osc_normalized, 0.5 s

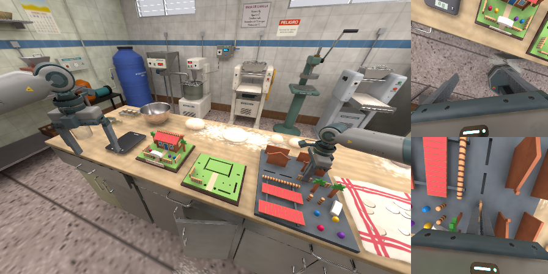R 533 -533 44, 0 0 -100, 89 -45 0, 6. L 575 364 252, 0 0 -100, 0 -100 0, 128. Base. Camera 143 -9 593, 81 -7 -58, -9 -100 0

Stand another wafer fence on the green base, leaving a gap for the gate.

[-0.017, 0.197, 0.374, 0.000, 0.000, 0.000, 1.00, 0.000, 0.000, 0.000, 0.000, 0.000, 0.000, -1.00, 0.000, 0.000, 0.000]
